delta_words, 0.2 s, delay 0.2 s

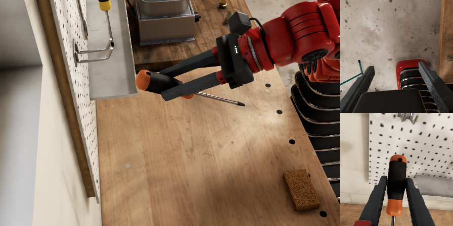R -2 515 534, -89 45 -1, -8 -14 99, 33. L 924 747 443, 0 100 0, -99 0 -15, 80. Camera 1895, 0 74 67, 100 0 0

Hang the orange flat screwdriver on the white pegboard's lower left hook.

R right 7 up 68 tipleft 5 close 10 L right 0 tipaway 0
